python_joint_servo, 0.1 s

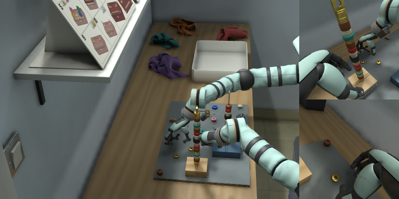R joints 98 25 -57 65 81 -72 67, 691 74 63, -9 25 -96, 95 31 -1, 25, tips 13 13 90, 13 66 92, 5 36 62. L joints 84 91 -49 117 112 -60 68, 556 202 173, -8 -46 -88, -99 16 0, 27, tips 13 -12 104, 13 -67 106, 5 -36 62. Torso joints 98. Base. Camera 516 1463 1176, 17 -83 -54, -98 -17 -5
right.servo_j([1.706, 0.441, -1.000, 1.129, 1.416, -1.265, 1.165])
right.gripper.move(0.025)
right.move_thumb(0.013, 0.013, 0.090)
right.move_index(0.013, 0.066, 0.092)
right.move_middle(0.005, 0.036, 0.062)
left.servo_j([1.470, 1.593, -0.855, 2.041, 1.957, -1.054, 1.180])
left.gripper.move(0.027)
left.move_thumb(0.013, -0.012, 0.104)
left.move_index(0.013, -0.067, 0.106)
left.move_middle(0.005, -0.036, 0.062)
torso.move(0.098)
base.move(0.000, 0.000, 0.000)

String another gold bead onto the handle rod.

right.servo_j([1.703, 0.362, -1.012, 1.016, 1.365, -1.196, 1.100])
left.servo_j([1.480, 1.581, -0.862, 2.031, 1.950, -1.075, 1.192])
left.gripper.move(0.028)
left.move_thumb(0.012, -0.012, 0.104)
left.move_index(0.013, -0.067, 0.105)
